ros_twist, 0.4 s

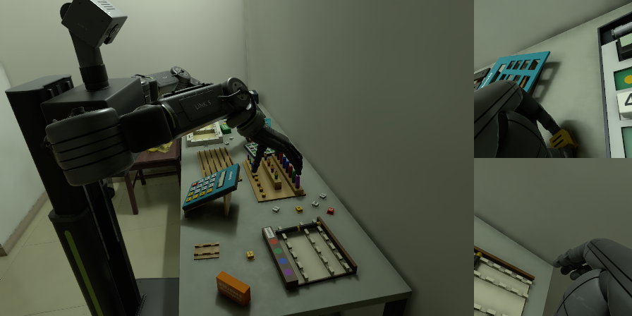R 527 -200 291, 0 0 -100, 100 0 0, 81, tips 13 -10 103, 18 89 104, 3 90 105, -11 90 102, -24 88 86. L 461 613 15, 0 0 -100, -60 -80 0, 6, tips 13 -25 104, 13 -51 105, 5 -37 58, -8 -34 52, -17 -33 48. Base. Camera 478 -826 640, -6 89 -45, 100 3 -7

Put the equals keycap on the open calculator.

right_twist: {linear: {x: 0.000, y: 0.000, z: 0.000}, angular: {x: 0.00, y: 0.00, z: 0.00}}
right_gripper: {position: 0.081}
right_thumb: {thumb_x: 0.000, thumb_y: 0.000, thumb_z: 0.000}
right_index: {index_x: 0.000, index_y: 0.000, index_z: 0.000}
right_middle: {middle_x: 0.000, middle_y: 0.000, middle_z: 0.000}
right_ring: {ring_x: 0.000, ring_y: 0.000, ring_z: 0.000}
right_little: {little_x: 0.000, little_y: 0.000, little_z: 0.000}
left_twist: {linear: {x: -0.002, y: -0.010, z: 0.032}, angular: {x: -0.01, y: -0.02, z: -0.07}}
left_gripper: {position: 0.000}
left_thumb: {thumb_x: 0.000, thumb_y: 0.000, thumb_z: 0.000}
left_index: {index_x: 0.000, index_y: 0.000, index_z: 0.000}
left_middle: {middle_x: 0.000, middle_y: 0.000, middle_z: -0.004}
left_ring: {ring_x: 0.000, ring_y: -0.002, ring_z: -0.003}
left_little: {little_x: -0.001, little_y: -0.003, little_z: -0.002}
cmd_vel: {linear: {x: 0.000, y: 0.000}, angular: {z: 0.000}}
